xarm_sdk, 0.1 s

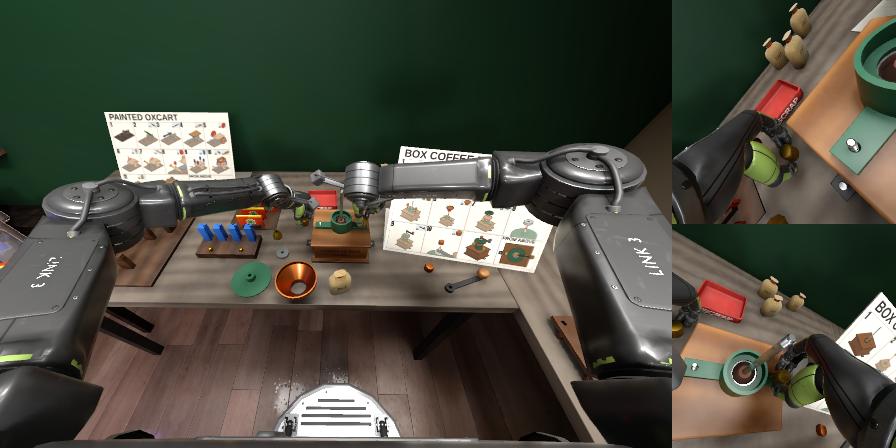R 544 -70 114, 0 0 -100, 93 -36 0, 17, tips 16 31 124, 23 62 125, 6 63 124, -10 40 64, -21 39 57. L 626 110 24, 0 0 -100, -94 34 0, 29, tips 15 -25 124, 24 -69 125, 7 -69 125, -10 -40 66, -21 -39 60. Base. Head 0 47. Camera 104 1 558, 69 0 -73, 0 -100 0
right.set_servo_cartesian([543.8, -69.7, 113.9, -179.9, 0.2, 68.9])
right.set_gripper_position(146)
right.move_thumb(16.4, 30.9, 124.0)
right.move_index(23.4, 61.9, 124.7)
right.move_middle(5.8, 63.0, 124.4)
right.move_ring(-9.8, 40.3, 63.5)
right.move_little(-20.9, 39.4, 57.3)
left.set_servo_cartesian([625.9, 110.0, 24.0, 180.0, 0.2, -109.7])
left.set_gripper_position(260)
left.move_thumb(15.4, -24.8, 124.3)
left.move_index(23.9, -68.8, 125.2)
left.move_middle(6.6, -69.4, 125.2)
left.move_ring(-9.8, -40.4, 65.7)
left.move_little(-21.5, -39.4, 59.9)
base.move(0.0, 0.0, 0.0)
head.move(0.3, 46.6)

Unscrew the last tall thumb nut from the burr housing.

right.set_servo_cartesian([544.3, -71.5, 113.9, -180.0, 0.2, 97.1])
right.set_gripper_position(14)
right.move_thumb(16.3, 45.2, 119.5)
right.move_index(22.5, 56.4, 123.0)
right.move_middle(5.8, 57.5, 122.7)
right.move_ring(-9.8, 40.4, 60.6)
right.move_little(-20.3, 39.8, 55.8)
left.set_servo_cartesian([626.1, 109.7, 23.8, 180.0, 0.2, -109.7])
left.set_gripper_position(257)
left.move_thumb(15.6, -25.2, 124.4)
left.move_middle(6.5, -68.8, 125.1)
left.move_ring(-9.9, -40.5, 65.3)
left.move_little(-21.2, -39.4, 60.0)
base.move(-0.1, 0.1, 0.0)
